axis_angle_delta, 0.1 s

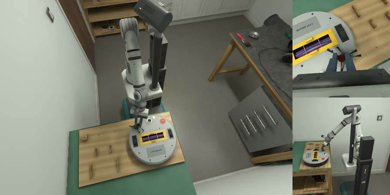R 157 478 1009, 26 47 -84, 89 -46 2, 20. Base. Camera 189 784 1930, -14 -46 -88, -95 30 -1

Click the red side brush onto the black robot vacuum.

position: -5.8 0.4 -0.1; rotation: 0.02 0.11 0.99 6.0; gripper: 0.0
